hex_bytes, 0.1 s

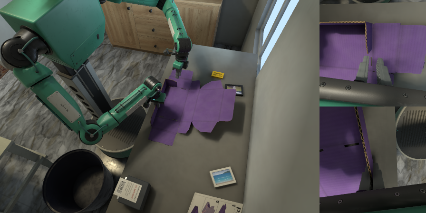R -96 954 583, 2 100 1, -95 1 30, 3. L 37 886 752, -14 98 -13, 46 18 87, 16. Base. Camera 1812, -7 85 52, 100 9 0

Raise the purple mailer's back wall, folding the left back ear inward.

8058017FC80A7F07FCFFB75C8A37DC8BA8528679A5800800800
